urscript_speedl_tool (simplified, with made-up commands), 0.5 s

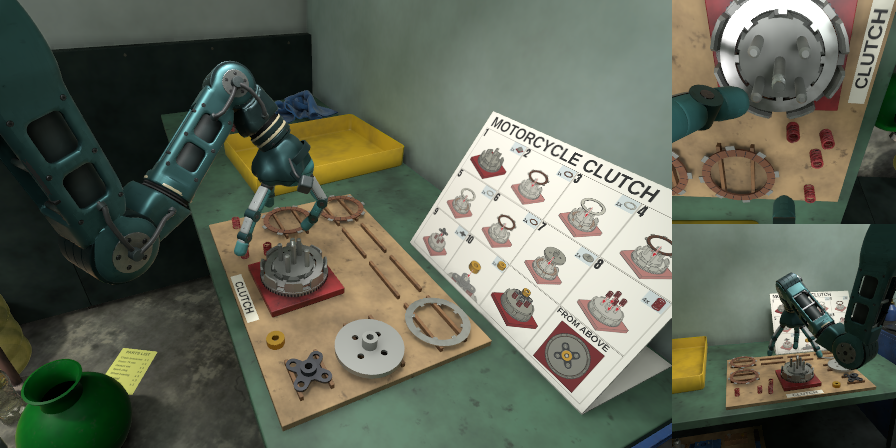R -83 408 611, 0 100 0, -100 0 4, 138, tips 0 -33 149, 98 56 135, -74 43 152. Base. Camera 546, 1 56 83, 100 -1 0

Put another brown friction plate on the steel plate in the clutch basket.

speedl(in_tool([-0.048, 0.006, 0.036, 0.00, 0.00, 0.00]), a=5)
rq_move(17)
set_thumb([0.000, 0.000, 0.000])
set_index([0.000, 0.000, 0.000])
set_middle([0.000, 0.000, 0.000])
set_base([0.000, 0.000, 0.000])
